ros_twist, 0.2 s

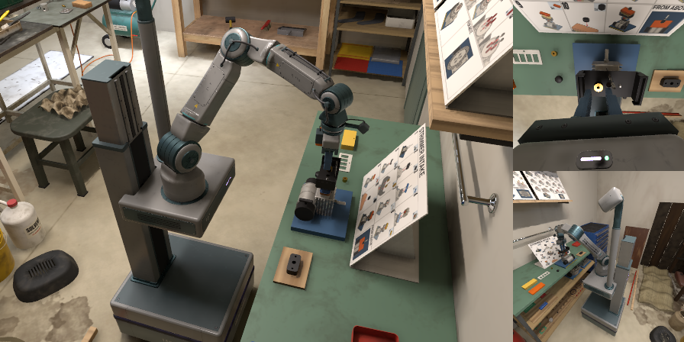R 531 62 193, 0 1 -100, 12 -99 -1, 26. Base. Camera 621 -967 987, -23 74 -63, 96 30 0

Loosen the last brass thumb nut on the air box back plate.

twist: {linear: {x: 0.031, y: 0.001, z: -0.056}, angular: {x: -0.02, y: -0.02, z: -1.44}}
gripper: {position: 0.026}
cmd_vel: {linear: {x: 0.000, y: 0.000}, angular: {z: 0.00}}
